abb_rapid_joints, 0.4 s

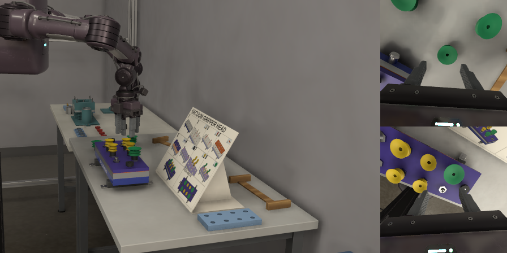R joints 87 27 -107 102 -73 -6 123, 424 -78 193, 0 0 -100, 68 -74 0, 62. L joints 83 52 -119 91 -55 -5 -99, 452 307 99, 0 0 -100, 74 67 0, 69. Torso joints 931. Base. Camera 400 -1828 640, 15 96 -23, 99 -14 4
T_ROB_R: MoveAbsJ [87.2,26.5,-106.6,102.3,-73.1,-6.5,122.7], vmax, fine, tool0;
T_ROB_R: g_MoveTo 61.5;
T_ROB_L: MoveAbsJ [83.0,52.4,-119.2,91.3,-55.2,-5.0,-99.1], vmax, fine, tool0;
T_ROB_L: g_MoveTo 69.5;
Set_torso [931.2];
Set_base [0.0,0.0,0.0];

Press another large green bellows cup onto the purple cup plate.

T_ROB_R: MoveAbsJ [87.2,26.5,-106.6,102.2,-73.1,-6.4,122.6], vmax, fine, tool0;
T_ROB_L: MoveAbsJ [82.3,53.2,-119.7,90.4,-54.0,-4.9,-100.7], vmax, fine, tool0;
